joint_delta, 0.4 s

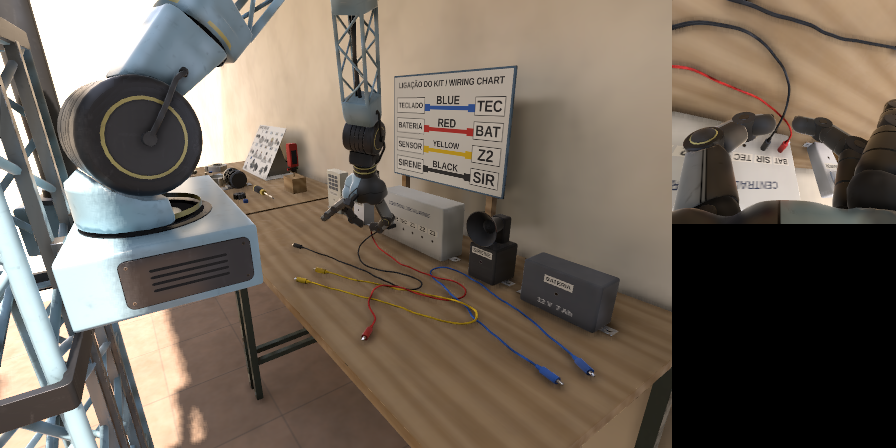R joints -15 41 15 120 -6 5 -88, 587 327 77, 15 25 -96, -50 85 15, 19, tips 0 -22 158, 30 125 157, 0 20 160, -30 124 157. Torso joints 630. Camera 77 -540 451, 41 85 -34, 89 -45 -5

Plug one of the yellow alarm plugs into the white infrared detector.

R343458364588415418439499t500500501i500500500m500500500r500500500
